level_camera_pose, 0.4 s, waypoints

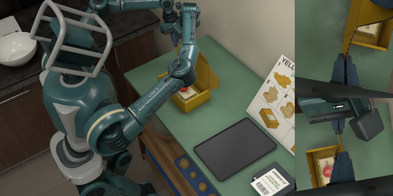R 71 973 1221, -7 92 39, 82 -17 54, 0. L 36 1063 1288, 16 95 -27, -84 -1 -54, 2. Base. Camera 1243, -7 74 66, 100 10 0
R518743555493592539582483554000 L509766572516595473416499446002 B500500500

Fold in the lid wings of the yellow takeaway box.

R511748551492592539582484555000 L509766572516595473417498445000
